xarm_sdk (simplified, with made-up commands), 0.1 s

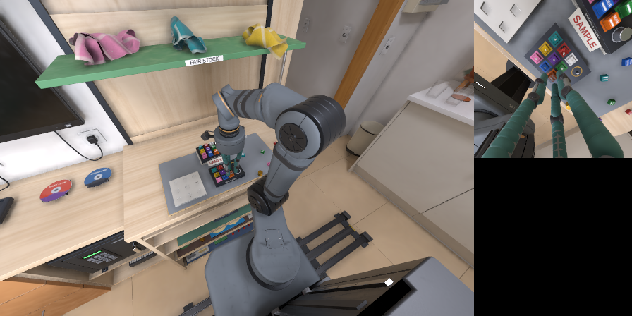R 389 -6 67, 0 0 -100, 100 5 0, 24. Base. Head -24 48. Camera 12 136 581, 61 -28 -74, -41 -91 0
arm.set_servo_cartesian([389.1, -5.9, 66.8, 179.9, -0.2, 92.7])
arm.set_gripper_position(157)
base.move(0.0, 0.0, 0.0)
head.move(-24.2, 47.7)

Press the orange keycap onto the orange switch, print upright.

arm.set_servo_cartesian([389.0, -5.9, 66.8, 179.9, -0.2, 92.7])
arm.set_gripper_position(57)
base.move(0.0, 0.1, 0.0)
